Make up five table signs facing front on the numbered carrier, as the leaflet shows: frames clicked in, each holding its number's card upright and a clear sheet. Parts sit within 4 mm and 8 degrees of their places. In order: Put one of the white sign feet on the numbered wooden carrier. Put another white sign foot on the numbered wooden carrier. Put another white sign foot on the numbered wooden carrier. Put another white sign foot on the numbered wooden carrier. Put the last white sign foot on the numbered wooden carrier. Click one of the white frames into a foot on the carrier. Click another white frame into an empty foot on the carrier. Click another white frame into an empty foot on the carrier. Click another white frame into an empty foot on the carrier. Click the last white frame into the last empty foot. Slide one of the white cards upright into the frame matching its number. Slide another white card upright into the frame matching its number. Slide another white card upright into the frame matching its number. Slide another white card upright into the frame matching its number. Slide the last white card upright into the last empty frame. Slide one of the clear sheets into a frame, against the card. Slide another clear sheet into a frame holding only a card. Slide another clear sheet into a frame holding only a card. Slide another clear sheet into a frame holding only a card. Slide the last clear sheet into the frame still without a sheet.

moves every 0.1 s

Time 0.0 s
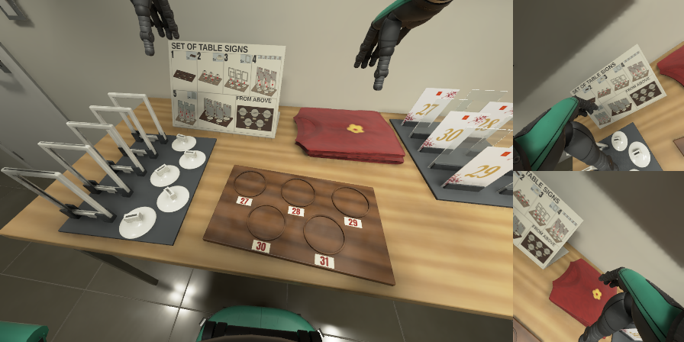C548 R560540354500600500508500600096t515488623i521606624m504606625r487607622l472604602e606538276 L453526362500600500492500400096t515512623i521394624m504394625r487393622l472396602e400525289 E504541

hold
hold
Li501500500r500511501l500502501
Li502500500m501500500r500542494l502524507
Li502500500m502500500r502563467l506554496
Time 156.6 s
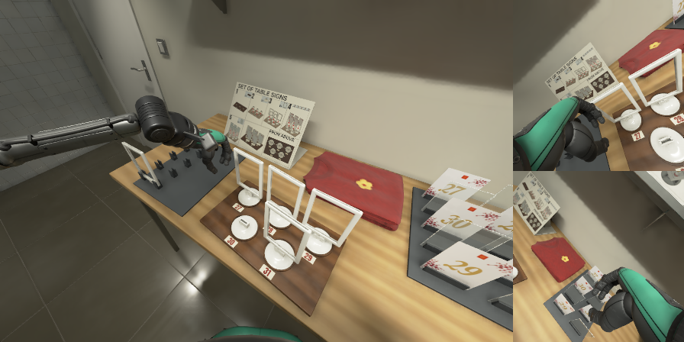C543 R622529276500600500528500596022t515528624i524565625m506565625r490540566l479539559e619536188 L472586349503600506448507415026t515474624i524433626m507433625r490460566l478461560e388540279 E504541

L448500522499502500500
L448500521499502500500
L447499521e489496482
L447499522e492496486
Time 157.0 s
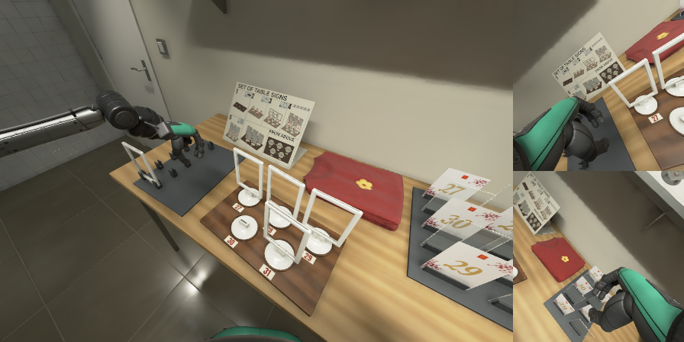C543 R622529276500600500529500596022t515528624i524565625m506565625r490540566l479539559e618536188 L451586357504600505446506416026t515474624i524433626m507433625r490460566l478461560e382539271 E504541

L447499522e494498489
L447500521e496498493
L448500521
L448499522
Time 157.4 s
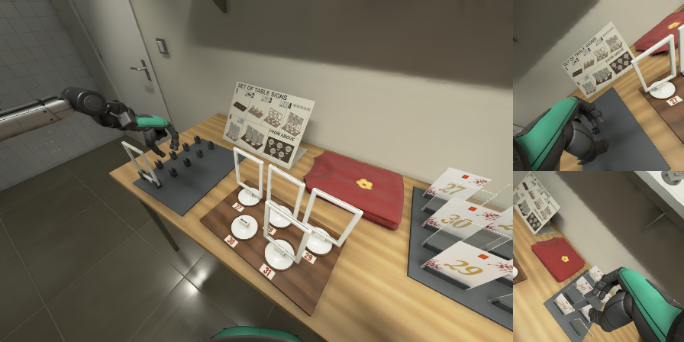C543 R622529275500600500529500596022t515528624i524565625m506565625r490540566l479539559e619535188 L430585366504600505446507416026t515474624i524433626m507433625r490460566l478461560e380537267 E504541

L448499521
L448499521
L448499521
L448500521
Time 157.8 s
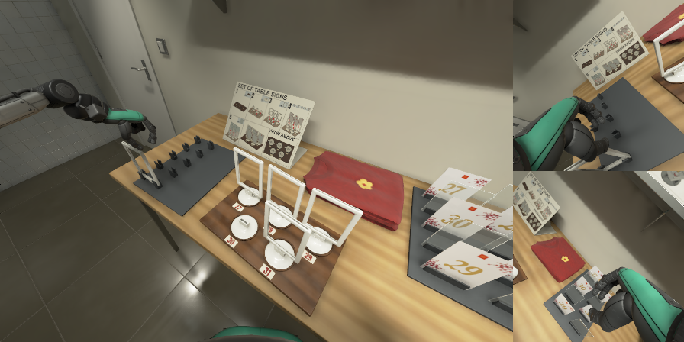C543 R622529276500600500529500596022t515528624i524565625m506565625r490540566l479539559e619535188 L409585375504600505446507416026t515474624i524433626m507433625r490460566l478461560e381539270 E504541

L451500520500500501500
L456499518
L468499513
L480500508
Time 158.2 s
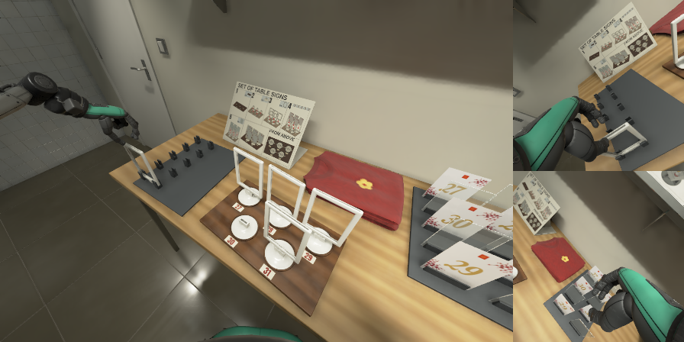C543 R622529275500600500529500596022t515528624i524565625m506565625r490540566l479539559e619535188 L394585381504600505446506416026t515474624i524433626m507433625r490460566l478461560e386540277 E504541

L491500504
hold
hold
hold
hold
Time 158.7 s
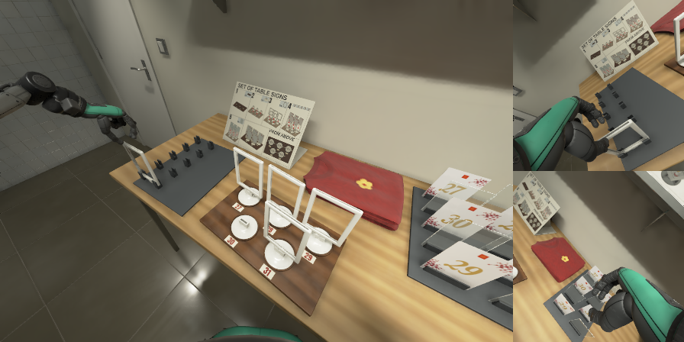C543 R622529276500600500529500596022t515528624i524565625m506565625r490540566l479539559e619535188 L392585382503600505446506416026t515474624i524433626m507433625r490460566l478461560e387540278 E504541

L500510501
L500521502t500498500i499504499m500502500
L500526501t500496500i499507499m500505500
L499521501i500506500e502504502
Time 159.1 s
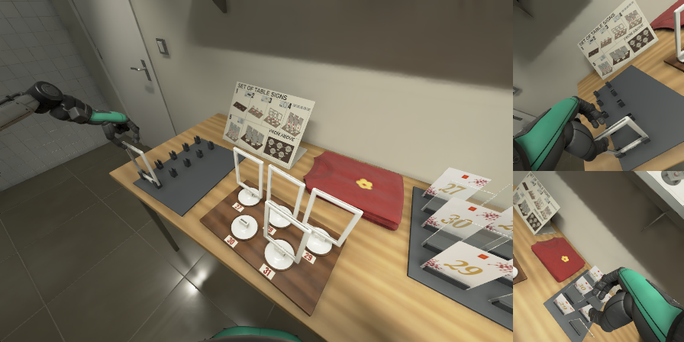C543 R622529276500600500529500596022t515528624i524565625m506565625r490540566l479539559e619535188 L392591383503600505446506416021t515472624i523437625m507435625r490460566l478461560e388542279 E504541

L500512500t500497500i500504500m500505500
L500504500500500500500t500497500i500504500m500505500
Lt500497500i500505500m500505500
L500500500t500497500i500505500m500505500
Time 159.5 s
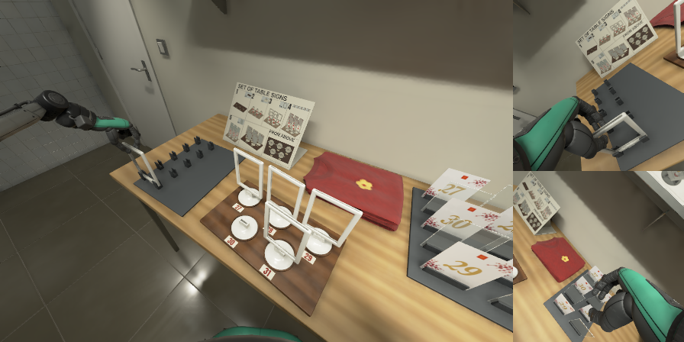C543 R622530276500600500528500596022t515528624i524565625m506565625r490540566l479539559e618536188 L392595383503600505446506416011t515468624i524442625m507441625r490460566l478461560e388543280 E504541

Lt500497500i500505500m500505500
L500500500t500496500i500505500m500505500
Lt500501500i500500499m500505500
Lt500494498i499503498m499502498r500500499
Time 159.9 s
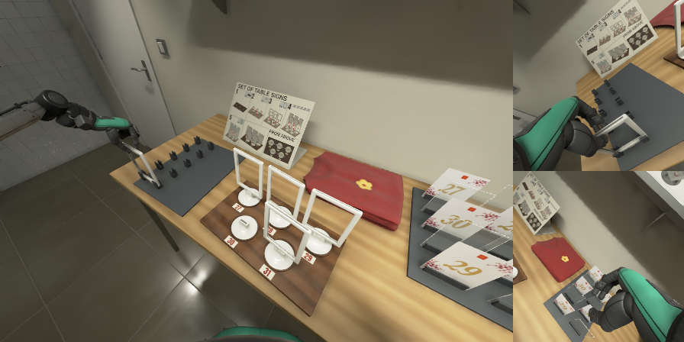C543 R622530276500600500529500596022t515528624i524565625m506565625r490540566l479539559e618536188 L392595383503600505446506416006t515468625i524446626m507446626r490460566l478461560e388543280 E504541

Lt501486496i498505498m499504497r500500497l501500497
Lt502481494i498507498m499506496
Lt502483494i498508497r500500497
Li498509496m499508496r500500497l501499497
